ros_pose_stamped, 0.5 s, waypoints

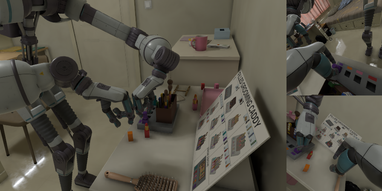R 591 -275 153, 22 4 -97, 96 17 22, 13, tips 22 35 154, 23 82 155, 9 54 93. L 607 -90 82, 1 0 -100, 62 78 1, 8, tips 21 -38 153, 24 -79 154, 9 -55 79. Base. Camera 864 -794 528, -31 84 -44, 95 31 -7
right_pose: {position: {x: 0.5914, y: -0.2753, z: 0.1534}, orientation: {x: 0.639, y: 0.761, z: 0.085, w: 0.073}}
right_gripper: {position: 0.0133}
right_thumb: {thumb_x: 0.0217, thumb_y: 0.0346, thumb_z: 0.1536}
right_index: {index_x: 0.0228, index_y: 0.0822, index_z: 0.1549}
right_middle: {middle_x: 0.0090, middle_y: 0.0545, middle_z: 0.0926}
left_pose: {position: {x: 0.6072, y: -0.0896, z: 0.0816}, orientation: {x: 0.329, y: 0.944, z: 0.004, w: 0.005}}
left_gripper: {position: 0.0082}
left_thumb: {thumb_x: 0.0214, thumb_y: -0.0385, thumb_z: 0.1528}
left_index: {index_x: 0.0237, index_y: -0.0787, index_z: 0.1545}
left_middle: {middle_x: 0.0091, middle_y: -0.0554, middle_z: 0.0787}
base: {forward: 0.0000, left: 0.0000, turn_left: 0.000}

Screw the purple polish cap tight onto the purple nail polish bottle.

right_pose: {position: {x: 0.5911, y: -0.2740, z: 0.1543}, orientation: {x: 0.639, y: 0.761, z: 0.085, w: 0.073}}
right_gripper: {position: 0.0137}
right_thumb: {thumb_x: 0.0217, thumb_y: 0.0347, thumb_z: 0.1536}
right_index: {index_x: 0.0229, index_y: 0.0825, index_z: 0.1549}
right_middle: {middle_x: 0.0089, middle_y: 0.0545, middle_z: 0.0927}
left_pose: {position: {x: 0.6064, y: -0.0886, z: 0.0811}, orientation: {x: -0.123, y: 0.992, z: 0.004, w: 0.003}}
left_gripper: {position: 0.0104}
left_thumb: {thumb_x: 0.0224, thumb_y: -0.0368, thumb_z: 0.1527}
left_index: {index_x: 0.0237, index_y: -0.0795, index_z: 0.1545}
left_middle: {middle_x: 0.0091, middle_y: -0.0555, middle_z: 0.0787}
base: {forward: -0.0005, left: -0.0006, turn_left: -0.001}
